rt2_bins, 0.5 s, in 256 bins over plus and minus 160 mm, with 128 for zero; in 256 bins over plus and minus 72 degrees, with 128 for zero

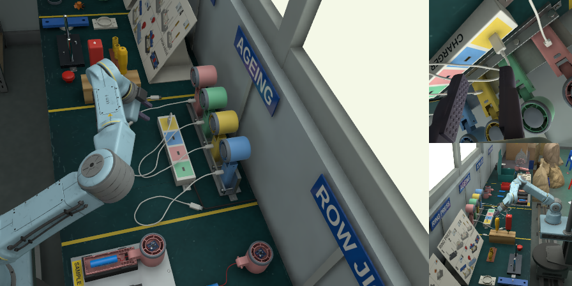R 573 361 117, 65 5 -76, 34 87 36, 33. Base. Camera 365 -483 1033, 31 56 -77, 94 -30 16

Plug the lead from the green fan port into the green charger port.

0 103 125 134 191 155 72 137 128 128 128
